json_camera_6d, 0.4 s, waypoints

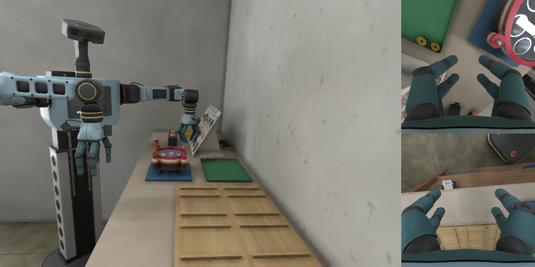R -320 94 673, -4 98 22, -1 -22 98, 87, tips 19 -52 131, 19 52 131, -19 52 131, -19 -52 131. L -62 30 1136, -6 97 22, -84 7 -54, 33, tips 19 25 132, 19 -25 131, -19 -24 131, -19 24 131. Base. Camera 422, 5 -97 -23
{"right": {"position": [-0.320, 0.094, 0.673], "rotation": [-0.999, -0.034, -0.023, -0.015, -0.220, 0.975], "gripper": 0.087, "thumb": [0.019, -0.052, 0.131], "index": [0.019, 0.052, 0.131], "middle": [-0.019, 0.052, 0.131], "ring": [-0.019, -0.052, 0.131]}, "left": {"position": [-0.062, 0.030, 1.136], "rotation": [0.537, 0.221, -0.814, -0.841, 0.071, -0.536], "gripper": 0.033, "thumb": [0.019, 0.025, 0.132], "index": [0.019, -0.025, 0.131], "middle": [-0.019, -0.024, 0.131], "ring": [-0.019, 0.024, 0.131]}, "base": [0.000, 0.000, 0.000]}

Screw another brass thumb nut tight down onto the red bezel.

{"right": {"position": [-0.321, 0.094, 0.672], "rotation": [-0.999, -0.044, -0.020, -0.010, -0.225, 0.974], "gripper": 0.088, "thumb": [0.019, -0.052, 0.131], "index": [0.019, 0.052, 0.131], "middle": [-0.019, 0.052, 0.131], "ring": [-0.019, -0.052, 0.132]}, "left": {"position": [-0.015, 0.077, 1.177], "rotation": [0.980, 0.093, -0.176, -0.192, 0.207, -0.959], "gripper": 0.033, "thumb": [0.019, 0.025, 0.132], "index": [0.019, -0.024, 0.132], "middle": [-0.019, -0.025, 0.131], "ring": [-0.019, 0.025, 0.131]}, "base": [0.000, 0.000, 0.000]}
